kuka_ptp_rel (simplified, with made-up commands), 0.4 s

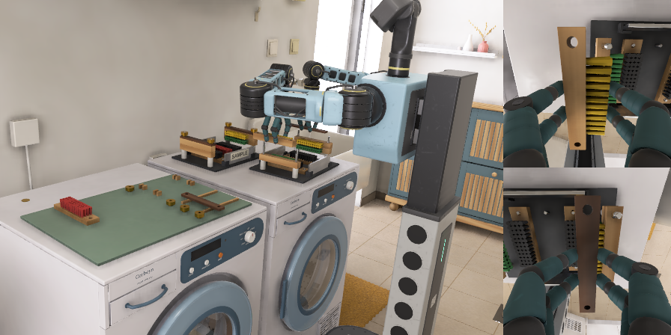R joints 82 54 -75 107 -92 100 -41, 463 -224 996, 0 1 -100, 5 -100 -1, 17, tips 19 -16 130, 19 17 131, -19 17 131, -19 -17 131. L joints 88 20 -81 95 -92 98 -12, 449 19 998, 0 0 -100, 6 -100 0, 44, tips 18 29 130, 19 -30 131, -19 -30 131, -19 30 131. Torso joints 698. Base. Camera -474 1426 1420, 56 -77 -30, -80 -60 6

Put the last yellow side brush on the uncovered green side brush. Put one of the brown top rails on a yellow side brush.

R: PTP_REL {A1 0.00, A2 -0.15, A3 -0.04, A4 -0.19, A5 -0.03, A6 0.01, A7 -0.04}
R: GRIP(2.5)
L: PTP_REL {A1 -0.03, A2 0.02, A3 -0.01, A4 -0.13, A5 -0.01, A6 -0.03, A7 -0.15}
L: GRIP(28.5)
SET_base({forward 0.3, left -35.5, turn_left 0.07})
